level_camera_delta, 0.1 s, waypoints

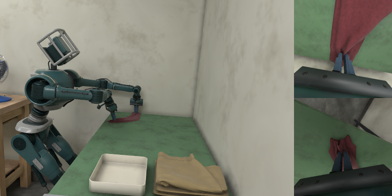R -216 526 1735, 28 94 19, -54 -1 84, 6. L -60 528 1989, 1 98 20, -100 0 4, 8. Base. Camera 551, 1 20 98, 100 -7 0

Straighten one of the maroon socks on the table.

R500501500500499500511 L500501500501500500509 B500500500
